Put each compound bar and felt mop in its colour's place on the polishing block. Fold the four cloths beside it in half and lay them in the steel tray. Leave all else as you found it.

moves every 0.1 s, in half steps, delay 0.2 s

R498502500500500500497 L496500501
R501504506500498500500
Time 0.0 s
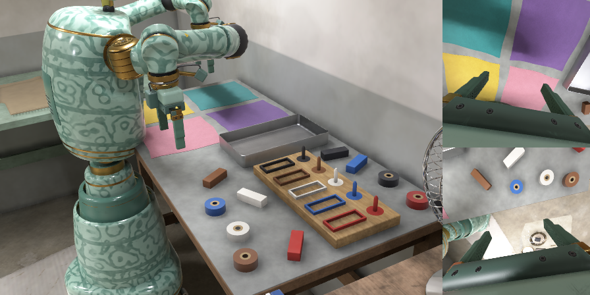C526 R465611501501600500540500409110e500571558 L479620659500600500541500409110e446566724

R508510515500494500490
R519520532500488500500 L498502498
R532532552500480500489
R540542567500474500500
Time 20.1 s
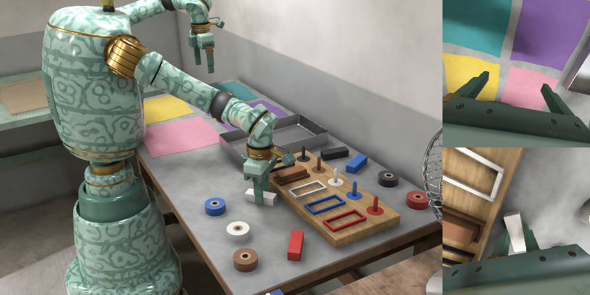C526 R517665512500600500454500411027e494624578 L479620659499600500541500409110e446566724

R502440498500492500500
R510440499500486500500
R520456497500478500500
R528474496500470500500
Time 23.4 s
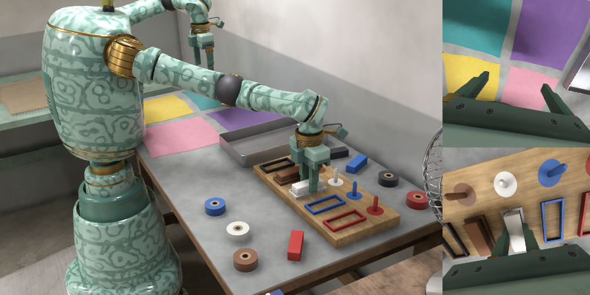C526 R547657509500600500541500409027e499607563 L479620659500600500541500409110e446566724

hold
hold
R494496501 L496500501
R494492501
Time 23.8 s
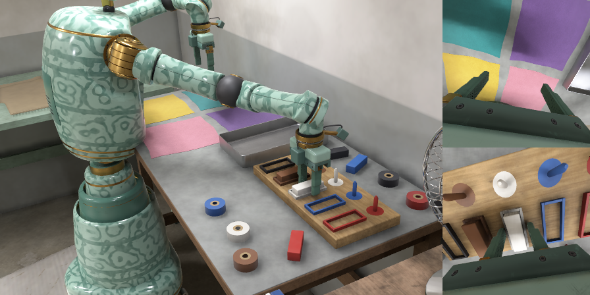C526 R547658509500600500541500409046e499607563 L479620659499600500541500409110e446566724

R496486501
R496478501
R496470501
R496468501
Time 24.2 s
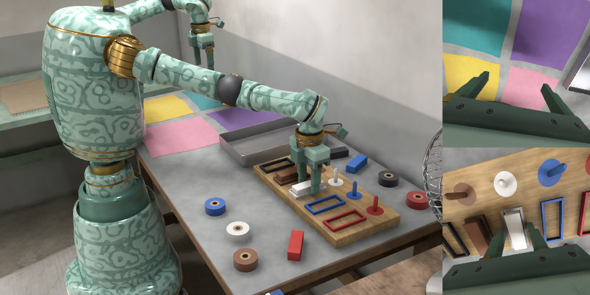C526 R547656509500600500541500409046e499606563 L479620659499600500541500409110e446566724

R496474501
hold
hold
hold
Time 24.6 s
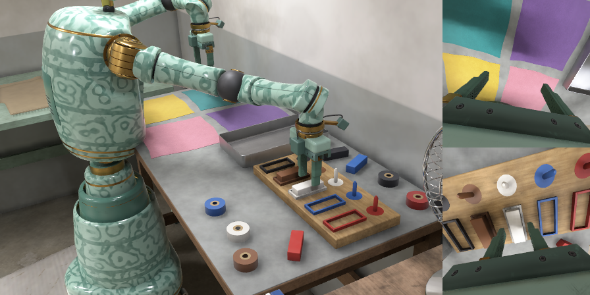C526 R547650509500600500541500409046e500604564 L479620659499600500541500409110e446566724

R484494500500500500506
R469488498500500500515
R447484495500502500500
R424486495500502500504
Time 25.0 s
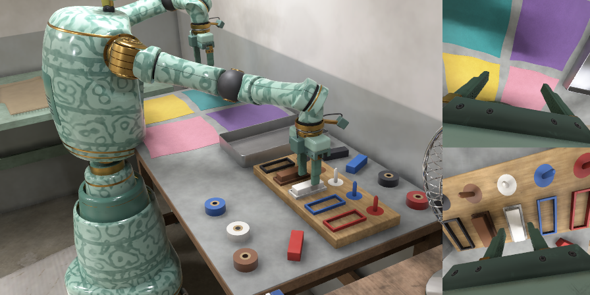C526 R545649509500600500541500409061e501604565 L479620659499600500541500409110e446566724

R408494495
R402500496500500502504
R398504494500500502500
R398506492500500502504
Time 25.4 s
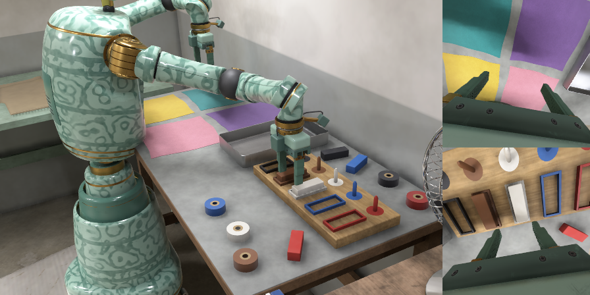C526 R530648508501600500541500409069e501605573 L479620659499600500541500409110e446566724

R398508492
R398508492500500502504
R398506492
R400508492
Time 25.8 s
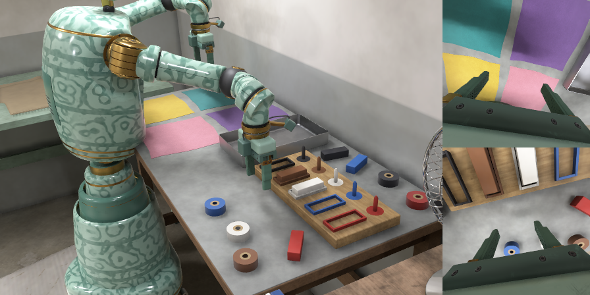C526 R510649507501600500540500409077e502605576 L479620659499600500541500409110e446566724

R408518493
R423530495
R449544495
R473552496500500500503
